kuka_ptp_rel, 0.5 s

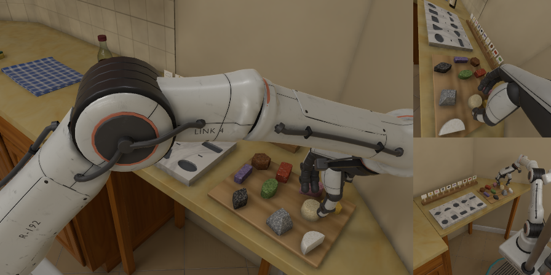R joints 41 36 72 14 85 -119, 628 -318 78, -1 0 -100, 76 65 -1, 54, tips 21 29 176, 34 104 178, 9 104 177, -14 57 94, -31 56 85. Torso joints 484. Base. Camera 56 -392 604, 67 46 -58, 59 -81 4

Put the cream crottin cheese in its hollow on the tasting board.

PTP_REL {A1 -0.20, A2 0.54, A3 -0.68, A4 -0.20, A5 0.21, A6 -0.13}
GRIP(53.5)
